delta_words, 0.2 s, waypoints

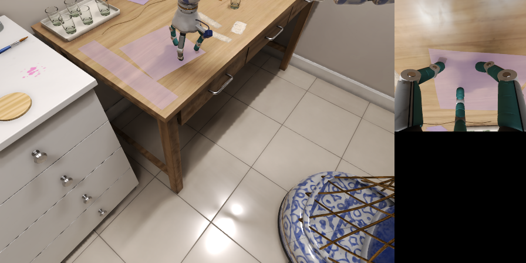R -35 521 700, -9 99 8, -96 -6 -29, 67, tips 0 -42 147, 36 21 147, -35 20 147. Camera 1289, 1 83 56, 100 -2 0

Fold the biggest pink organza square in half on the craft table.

R right 30 near 20 tipaway 1 cw 1 tipleft 1 open 1t500498500i501500500m499500500
